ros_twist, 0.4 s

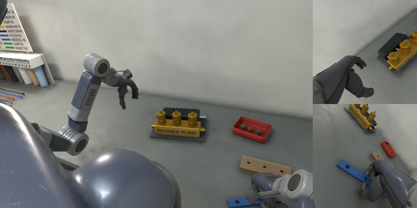R 447 -342 -4, 1 0 -100, 81 59 1, 11, tips 17 27 107, 18 63 108, 6 43 74, -10 40 66, -21 39 59. L 542 208 174, 1 0 -100, -99 -11 -1, 70, tips 15 -4 124, 23 -89 125, 7 -89 125, -10 -40 66, -21 -39 60. Base. Camera -1 -334 594, 69 51 -51, 54 -84 -11

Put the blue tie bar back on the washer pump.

right_twist: {linear: {x: 0.000, y: 0.000, z: 0.000}, angular: {x: 0.00, y: 0.00, z: 0.00}}
right_gripper: {position: 0.000}
right_thumb: {thumb_x: 0.003, thumb_y: 0.025, thumb_z: -0.013}
right_index: {index_x: 0.006, index_y: -0.022, index_z: -0.015}
right_middle: {middle_x: 0.000, middle_y: 0.000, middle_z: -0.012}
right_ring: {ring_x: 0.000, ring_y: 0.000, ring_z: -0.011}
right_little: {little_x: 0.002, little_y: 0.000, little_z: -0.006}
left_twist: {linear: {x: -0.067, y: 0.170, z: 0.008}, angular: {x: -0.01, y: 0.00, z: 0.30}}
left_gripper: {position: 0.071}
left_thumb: {thumb_x: 0.000, thumb_y: 0.000, thumb_z: 0.000}
left_index: {index_x: 0.000, index_y: 0.000, index_z: 0.000}
left_middle: {middle_x: 0.000, middle_y: 0.000, middle_z: 0.000}
left_ring: {ring_x: 0.000, ring_y: 0.000, ring_z: 0.000}
left_little: {little_x: 0.000, little_y: 0.000, little_z: 0.000}
cmd_vel: {linear: {x: 0.000, y: 0.000}, angular: {z: 0.000}}
